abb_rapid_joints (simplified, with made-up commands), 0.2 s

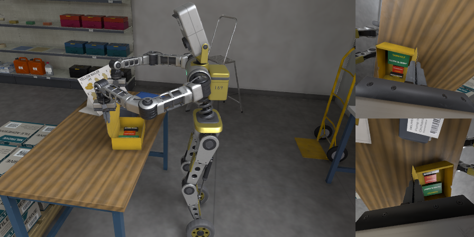R joints 87 24 -85 69 90 -89 -46, 545 -120 1018, -1 9 -100, -100 -1 1, 1. L joints 77 32 -67 71 79 -99 -53, 545 197 1016, -2 -9 -100, 100 1 -2, 1. Torso joints 474. Base. Camera 202 1471 1723, -3 -88 -48, -100 2 3
T_ROB_R: MoveAbsJ [87.0,24.2,-85.1,69.0,90.3,-89.4,-45.8], v10, fine, tool0;
T_ROB_R: g_MoveTo 1.5;
T_ROB_L: MoveAbsJ [76.8,32.1,-67.4,71.4,79.0,-98.7,-53.2], v10, fine, tool0;
T_ROB_L: g_MoveTo 1.5;
Set_torso [474.3];
Set_base [0.0,0.0,0.0];

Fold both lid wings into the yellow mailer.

T_ROB_R: MoveAbsJ [86.8,25.9,-85.1,73.2,89.2,-88.6,-36.3], v100, fine, tool0;
T_ROB_R: g_MoveTo 0.1;
T_ROB_L: MoveAbsJ [75.5,34.3,-66.6,76.7,78.1,-97.9,-43.7], v150, fine, tool0;
T_ROB_L: g_MoveTo 0.1;
Set_base [-0.2,0.0,0.0];
